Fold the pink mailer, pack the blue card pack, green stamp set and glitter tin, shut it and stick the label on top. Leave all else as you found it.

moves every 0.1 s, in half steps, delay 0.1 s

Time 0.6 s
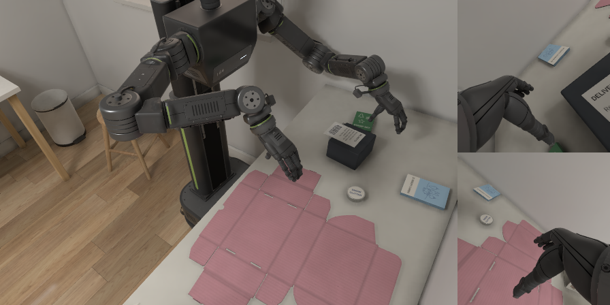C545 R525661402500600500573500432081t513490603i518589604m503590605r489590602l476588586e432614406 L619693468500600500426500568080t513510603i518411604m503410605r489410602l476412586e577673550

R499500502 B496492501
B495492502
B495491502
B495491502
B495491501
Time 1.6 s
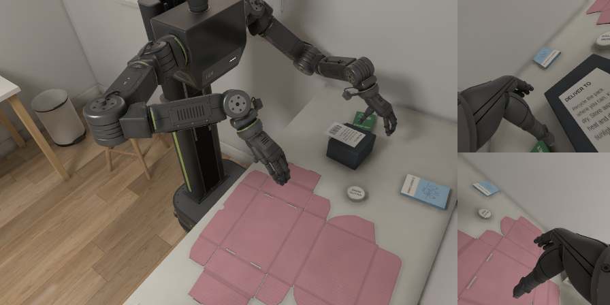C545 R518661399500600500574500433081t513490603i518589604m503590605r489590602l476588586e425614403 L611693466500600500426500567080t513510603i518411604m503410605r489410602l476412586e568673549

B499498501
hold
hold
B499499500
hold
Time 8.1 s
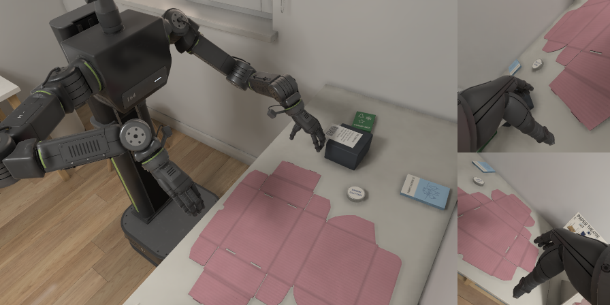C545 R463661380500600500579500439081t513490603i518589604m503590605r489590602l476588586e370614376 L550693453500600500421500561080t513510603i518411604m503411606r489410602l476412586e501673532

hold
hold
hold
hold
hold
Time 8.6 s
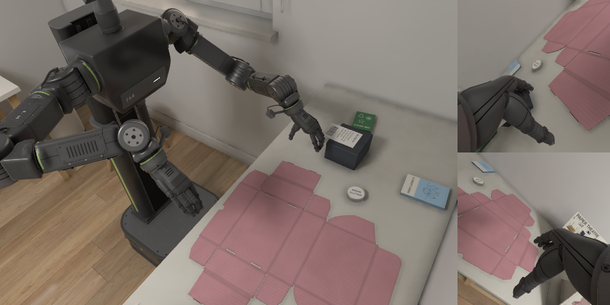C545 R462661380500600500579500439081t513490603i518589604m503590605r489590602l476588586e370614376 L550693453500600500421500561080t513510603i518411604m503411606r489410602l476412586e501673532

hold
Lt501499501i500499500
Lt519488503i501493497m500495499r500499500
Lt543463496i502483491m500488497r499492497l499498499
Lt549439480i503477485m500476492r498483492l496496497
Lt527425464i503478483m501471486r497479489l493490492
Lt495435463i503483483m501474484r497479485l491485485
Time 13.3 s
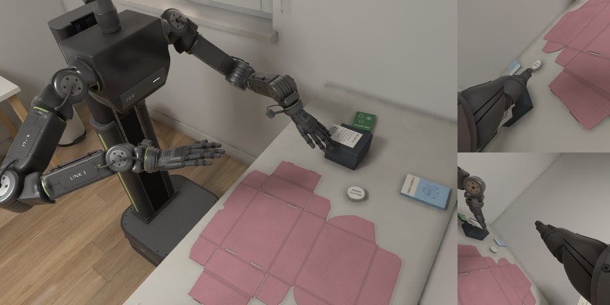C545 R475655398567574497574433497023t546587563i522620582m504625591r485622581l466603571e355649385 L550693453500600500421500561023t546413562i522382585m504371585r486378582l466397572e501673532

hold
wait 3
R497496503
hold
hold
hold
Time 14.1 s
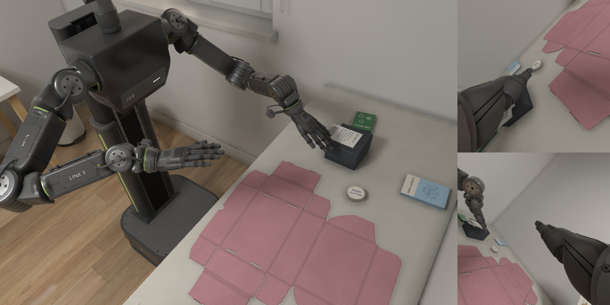C545 R474655398567574497574433496023t546587563i522620582m504626589r485622581l466603571e355649385 L550693453500600500421500561023t546413562i522382584m504371585r486378582l466397572e501673532

R500498503 L499498501
Re504512501 Le512494505
Re506516497 L499496501e523490510
Rm500499500e505520494 Le532490516
Rm500503496e507518493 L500498503e532492516
Rm500503496e507518493 L500500503e527494512
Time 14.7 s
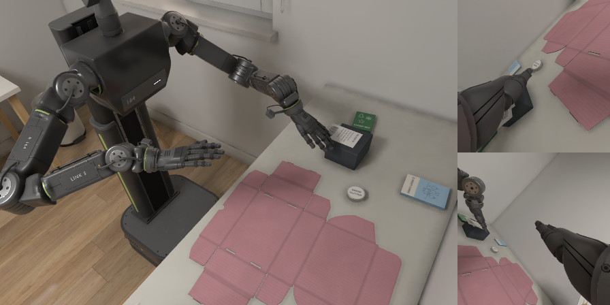C545 R474655398567574497574433497022t546587563i522620582m504625591r485622581l466603571e356652384 L550693453500600500421500561024t546413562i522382584m504371585r486378582l466397572e505672535

R497500503 Le519496506
R497498503
hold
hold
hold
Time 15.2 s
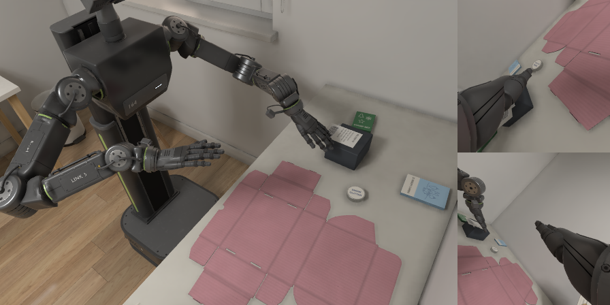C545 R474655398567574497574433496023t546587563i522620582m504626589r485622581l466603571e356653384 L550693453500600500421500561024t546413562i522381584m504371585r486378582l466397572e508671536

R499524480500500508500 L481512485497512497500i500500499e504492507
R501548460499500516500 L463524469494526495500e509486514
R501564443501502520500 L452534458491534495500e508488512
R501566441501502523500 L449536455491536495500i500497496e500500503
R499564442501502523500 L449538452491538495500
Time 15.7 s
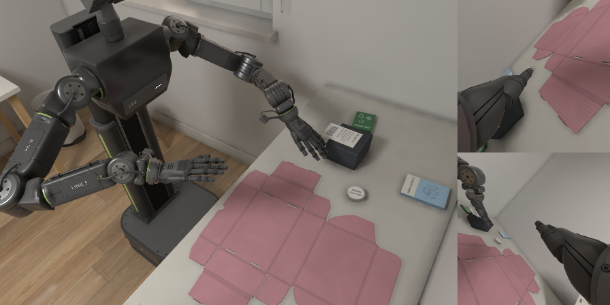C545 R474665390558581497581441496023t546587563i522620582m504626589r485622581l466603571e356651383 L543698447503600496433505574023t546413562i522383586m504371585r486378582l466397572e509670538

R501564443501500523500 L450540451491538495500
R502564442501500523500 L454544452491538495500e481528482
R502564442501500523500 L460552455491536495500
R505562442501502523500 L468568464491530495500
R505562442501502523500 L478576474493524496500
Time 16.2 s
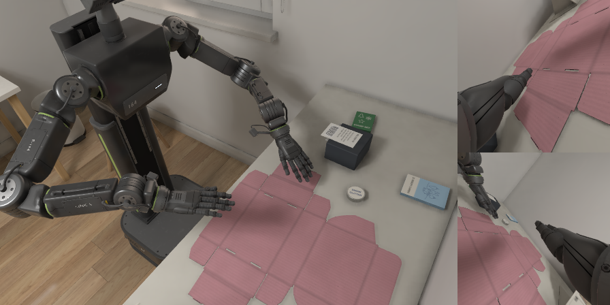C545 R475680376543590498590457495023t546587563i522620582m504626589r485622581l466603571e360650381 L534709436505599489456512589023t546413562i522382585m504371585r486378582l466397572e505675534

R506562443501502523500 L485568486
R504564443501500523500m500499500 L494550495
R505562442499500521500m500503496 L496528499499502499500
R505562442499500521500m500503496 Lm500500501
R508562442501502523500 Li501499498m500501502
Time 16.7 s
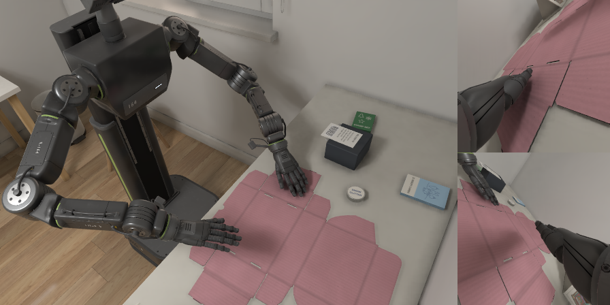C545 R476694363528596499596472495023t546587563i522620582m504626590r485622581l466603571e369654381 L532719434506599486462515591025t546413562i521380583m503370584r486378582l466397572e502678533

R508566445501502523500 Li502499498
R508572450499502518500 Li502499498m501503503
R506578459498502514500 Li502499497m501504504
R505586472 Li502499497m501505505
R502588483499500504500 Li502499497m501502501
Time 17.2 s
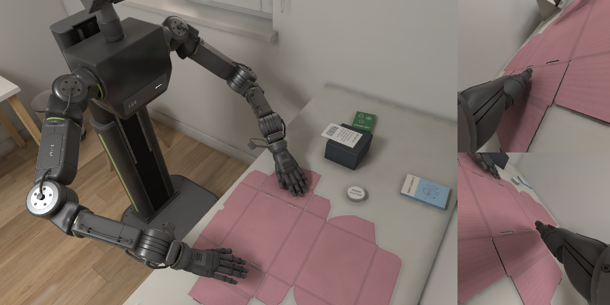C545 R477711352515599500599486494023t546587563i522620582m504626589r485622581l466603571e381659382 L532719433507599485462516591025t546413562i522380583m503371585r486378582l466397572e502679534

R501564493 Li502499496m501505505
Lm501502500
Rm500501498 Li500499498m501505504
Li499500501m502502500
Rm499497503 Li499502503
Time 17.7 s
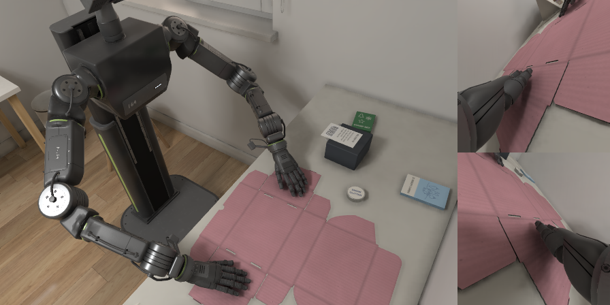C545 R477719351515599499599485494025t546587563i522620581m504630585r485622581l466603571e383663384 L532719433506599486462516591026t546413562i523379580m503370583r486378582l466397572e502679533

Rm499499500 L500502503i499501502
R500508503m499497503 L500506503m502503503
R500514500m499499500 L500510503r499501501
R501518501m499496503 L500514503m501503504
R501500501500500500500m499498500r500499501 L500500500500500500500
R501496501502500504500m498496503 L501498501501500501500m502504506
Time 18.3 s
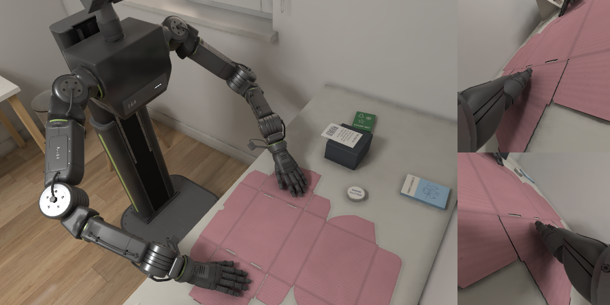C545 R477720351517599499598483494026t546587563i522621581m504631584r485622581l466603571e383664385 L532720433507599485463516591027t546413562i523378580m503369581r485377580l466397572e502679533

R501496501m499497501 Li499502503r500502503
Rm499498500r500500501 Li499501501m502504505
Rm499498501 Li499502502m501504505
Li499504504m501505506r499500500
R499500501500500503500m499498502r501499501 L499502501506500503500i500501500m500505506r499500500
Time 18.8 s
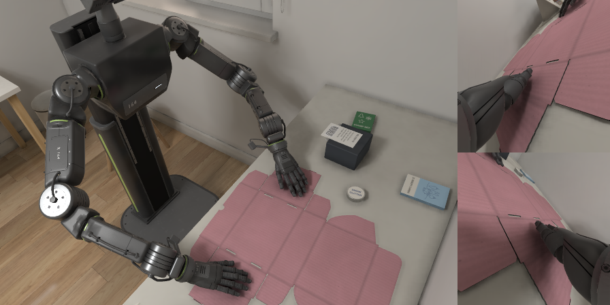C545 R477719351516599499599484494025t546587563i522621581m504629583r485622582l466603571e383663384 L532719433507599485463517591025t546413562i522380582m504370584r485378582l466397572e502679534

R499504501m499498503r501498502 L500504503i500500499r500501501
R499506501500500503500 L499506504i500500498r501500500
Rr500499501 Li500500498m501505506
R499506501m499497504 Li500500498
R493506507 L495506506i500500498
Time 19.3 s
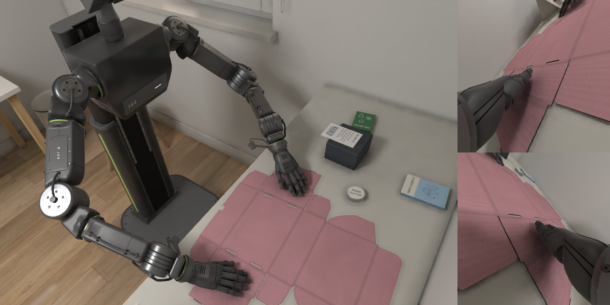C545 R477719351515599499599485494026t546587563i522621580m503630582r485623581l466603571e383663384 L532719433506599485463516591025t546413562i522380582m504370584r485378582l466397572e502679533

R486506515500502503500i501498502m500497505 L489506512i501500498m500505506
R470506529r501498502 L477506525504502501500i501500497m500505505
R455504543502504504500 L467506538504504501500i501500497r500501500
R441504557502504504500r501497503 L457504550504506501500
R436504566502506504500i501498503m501495506r501497503 L454504555503506503500i501499498m501508508r500501500
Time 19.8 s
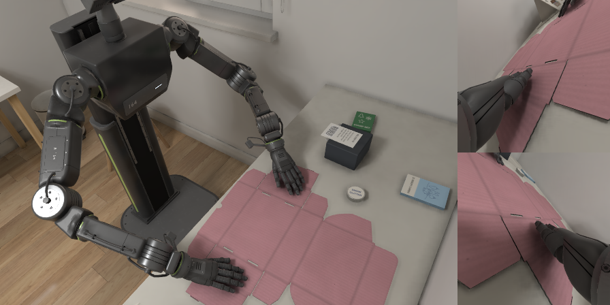C545 R472720356516599499598484492027t546587563i523621580m503632582r485623580l466603571e374662384 L528719437506599485464516592026t546413562i523380580m503369583r485378581l466397572e501680540

R435506573502506504500i500497503m501495507r500497504 L455506560503506503500i500498499m501508509r500501501
R436506580502506504500i500497504 L460506564503506503500
R441506584502506504500m501493509 L464506568504508501500i500500501
R445506585502506504500m502494508 L470506568506508503500i500502503m501509510
R454506585502508504500m502493508 L478506567506508503500m501510510r499501502
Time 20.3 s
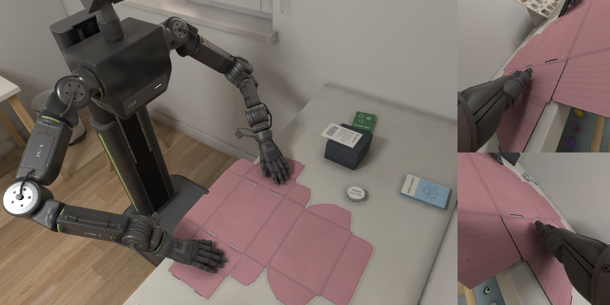C545 R459719372516599497598484487026t546587563i522621581m502631583r485622581l466603571e357658385 L519720450506599485469517594026t546413562i523378579m504369583r486378581l466397572e499678554

R462508585503508506500i501498502m502492508 L485508566504508504500
R472508580503508506500m503493508r501498502 L494508562503508503500i499500500
R480508577503506506500m503492508 L502508559506508503500m501511511
R490508570502506507500i500498502m503493507r501498502 L510506553506506503500i500500501m500511511
R495508564502504507500m503492508 L516506548506506503500i500501502m500511512r499501501
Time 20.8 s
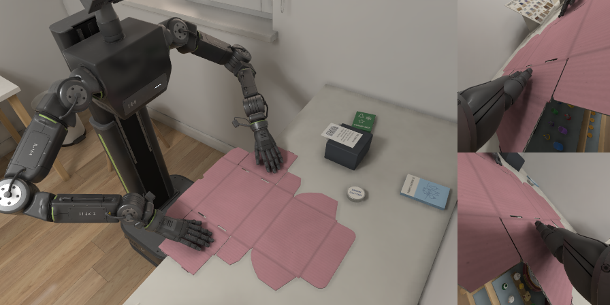C545 R452719388516599497597483480025t546587563i523620582m502630585r485621582l466603571e350660389 L517720463505599484475517595026t546413562i522379580m504369583r485378581l466397572e499672567

R501508555502504507500m504493506r501498502 L519508542m500512512
R503508547m504492507 L518508536506504503500
R504508534502502507500m505493506 L512508525m499512512r499502502
Ri501499501m505492507r501499501 L508508515m498513513
Rm505494504 Li499500500
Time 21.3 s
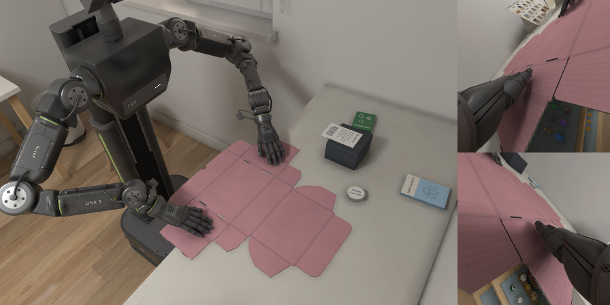C545 R453719398516599496596483477024t546587563i522620582m502629586r485621583l466603571e351665391 L520719470504599484479517596026t546413562i523379581m505370584r485378581l466397572e500667571

Rm506494505 Lm498514513
Rm506496503
R500502503503496506500i501499501m506495504 L500504506506500503500i500501501m497514514
R506474484502490507500m506496503 L492476506509508503500m497514514
R517444461502482507500 L477444504510518501500m497515514
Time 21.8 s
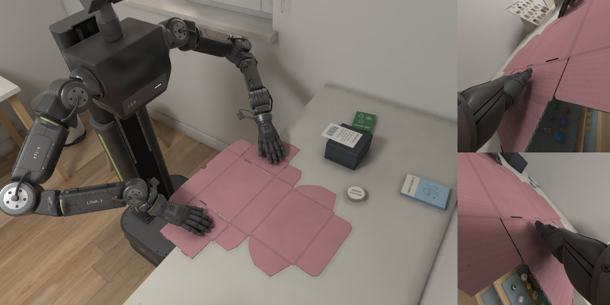C545 R453719398515599497596484477025t546587563i522620582m504630584r486621582l466603571e351664391 L520719470504599484479517596025t546413562i522379581m504370585r485379582l466397572e500666572

R534442425500476506500 L448440500513524501500
R549460401500476506500i500501499m497501501r499501499 L418456494510528501500m501504503r501499499
R558480382500476503500m496502500 L401476489510528501500m501491492
R564488376500476503500i499501499m496502499 L395486487508528500500m502488489
R566492376500476503500r500501499 L395490487508530500500m501490490
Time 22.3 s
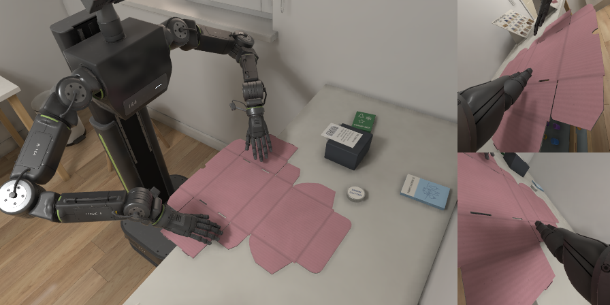C545 R462711379511599499599489494024t546587563i523620582m505628586r485621583l466603571e363658384 L506710469502600491498509600021t546413562i522380581m503379593r485379582l466397572e502664570

R568498380500476503500 L395490487507530501500
R570518398499476501500 L396490485507530501500
R567540423499478501500 L396490483507528501500
R547540456499486501500 L396496480507528501500
R523524484 L403506478507528501500
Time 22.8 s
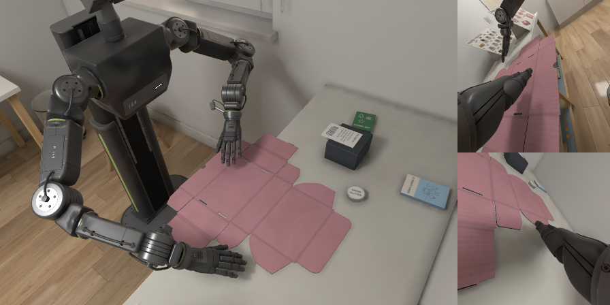C545 R477714355509600502599491512025t546587563i522620581m504629585r485622582l466603571e387662384 L483708466501600496520503598024t546413562i523380581m503372586r485379582l466397572e502671561

R504508498497498500500 L426524480506524500500
L456542483503518500500
L481546488501510501500
L494540495
L500534500
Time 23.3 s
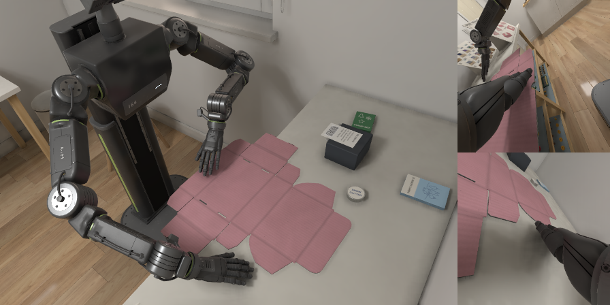C545 R479716354509600501599491514025t546587563i522620581m504629585r485622582l466603571e389663384 L471715462500600500534500594025t546413562i523380581m503371586r485379582l466397572e500677554

R502500504 L500530503m500500501
R510500510501496499500 L500526503
R523502516501492496500 L500518500
R540504524501488493500 L500510500m501500500
R553508531503486491500
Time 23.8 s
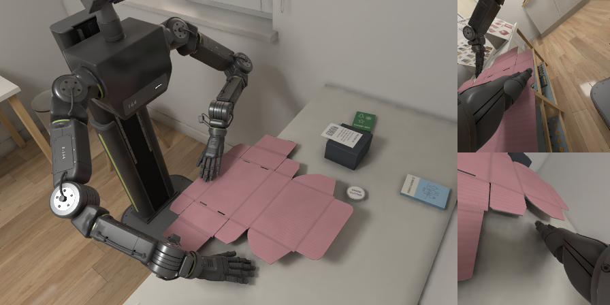C545 R481717355510599502598490516025t546587563i522620581m504629585r485622582l466603571e393664386 L471721461500600500534500594025t546413562i523380581m503371586r485378582l466397572e499679555

R561508537502482489500 Lm501501500
R564508540502482489500
R565506539502482489500 Lm500501500
R561508537501482490500 Lm500499498
R543506527501486493500
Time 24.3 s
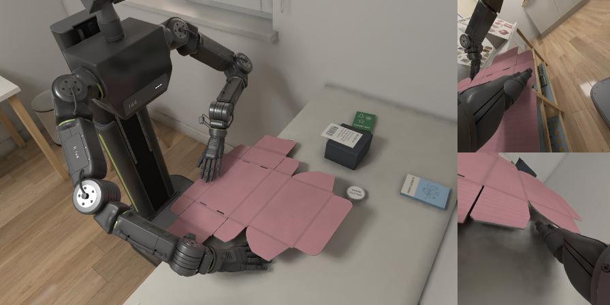C545 R496719363517598506594482529025t546587563i522620581m504629585r485622582l466603571e408665391 L471721461500600500534501594024t546413562i523380581m504373588r485378582l466397572e499679555

hold
R504498507 L499500501m499498496
Lm499498496
Lm499498496
L499496501
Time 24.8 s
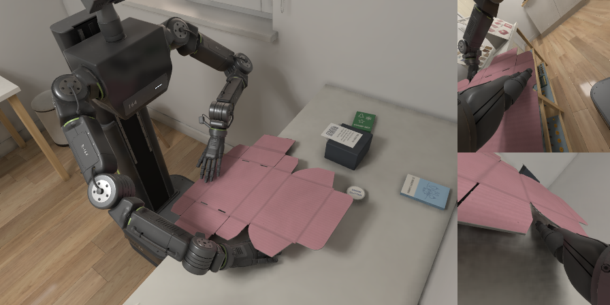C545 R500720366519598507592479533025t546587563i522620581m504629585r485622582l466603571e411665393 L471721461500600500534500594024t546413562i523380581m504373588r485378582l466397572e499679555

L494466495494490500500
L489436482489478500500
R499498501 L498434455483468501500m500498497
L514458426483464501500
L526486404482464502500
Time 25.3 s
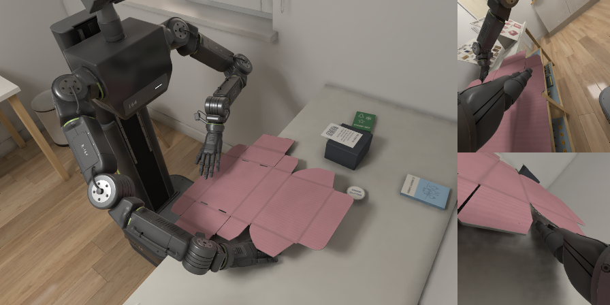C545 R500720366519598507592479533025t546587563i522620581m504629585r485622582l466603571e411665393 L471712456500600493521507597024t546413562i523380581m504373588r485378582l466397572e497681551

L531502393482464502500
L533512388480464501500
Ri501500500 L531522390482464499500
L520536414484472499500
L508548445489480500500
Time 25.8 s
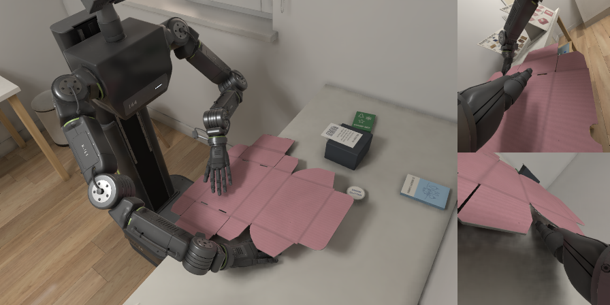C545 R500720366519598507592479533025t546587563i523620581m504629585r485622582l466603571e411665393 L478714432502598480494520598024t546413562i523380581m504373589r485378582l466397572e489690535

R503492506 L500548473493488499500
R510484510 L498542493497494500500
R516468515 L499538504503498500500
R516454521i499501499 L499536507507500501500m500503503
R502440524 L497534509510500501500m501504504
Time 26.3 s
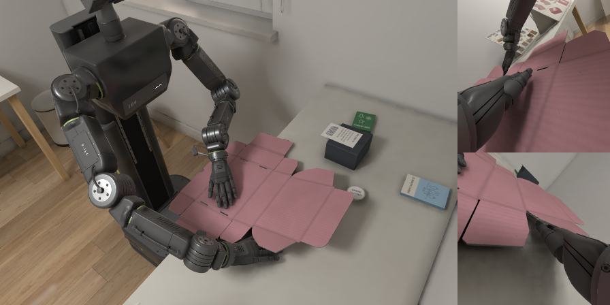C545 R502717367519598507592479533025t546587563i523620582m504629585r485622582l466603571e411664392 L478721427504597475487525596027t546413562i523378580m503368582r485376579l466397572e484694534

R485434527t499501499e448490471 L499528507m501504504
R471434531e435488467
R464440535i500499501 L499522504m502505506r500504505
R458446540 Li500504505m502506506r501505506
R455454543t502501498 Li500505506m503507507
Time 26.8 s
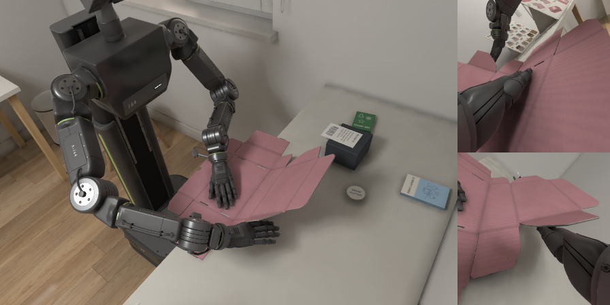C545 R498703373519598507592479533024t543588564i522621581m504629585r485622582l466603571e398662386 L478723427505596474487526596029t546413562i522376576m502367580r485375577l466397571e483694535

R451460547t503500498 L499520504514502502500m503507507r501506507
R448468550t505500498 Li500507509m503507507r501507509
R447476551t506499498 Li500508509m503507506r501508509
R445486553t507498498 Li500508510l501501501
R444496552t505499499 Li500509510m504507506r501508509
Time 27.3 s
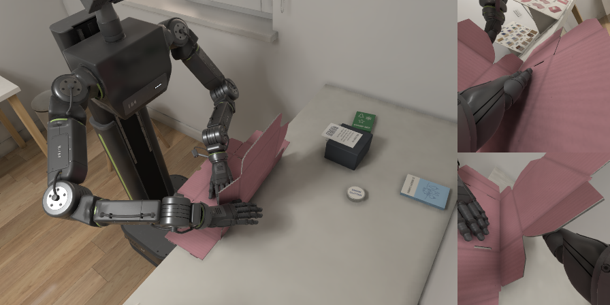C545 R486696384520598507592479533023t545589562i522620582m504629585r485622582l466603571e383661383 L479723427505596474487526596029t546413562i523376577m503366579r485375578l466397571e484694535

R444506552t505498500 Li500508509m504509508r501509510
R444516552e441492499 L497520506i500510511m503507509l500501502
R445524550e445492501 Lm503508509l500500501
R448532547 Li500510511m503508510r501509511l500501501
R453536544t502498501 Li500511511m503509510r501510511l500500501
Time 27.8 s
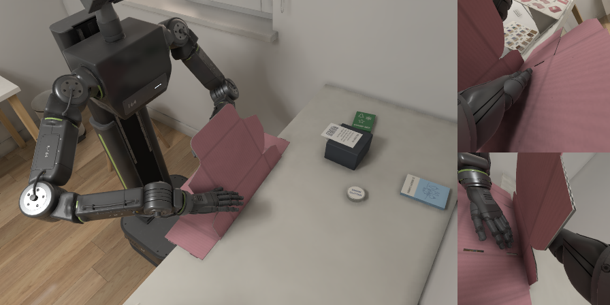C545 R474698395520598507592479533024t548588561i522620582m504629585r485622582l466603571e370659383 L479723427505597474487526596028t546413562i523376577m504368579r485375578l467396572e484694535

R467528532 Li500511512m503509511r501511512
Li500511512m503509511r501512512
Rt504498501 Lm503509512r501512512
Rt505498501 Li500512512m503510512r501512512
Li500513513r501513512
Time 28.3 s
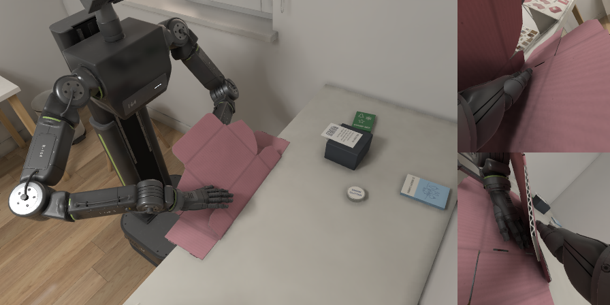C545 R469703400519598507592479533025t547587562i522620582m504629585r485622582l466603571e366659384 L479722427505596474487526596027t546413562i523377579m504368581r485377580l467397572e484694535

R503498497t502499501 Li500513513r501513512l500500499
R525482476t500499500 Li500513513m503511512r501513512
R552464450 Li500514513m503512512
R575460428t499500500 Lm503512512r502513512
R585470418 Lm503513513
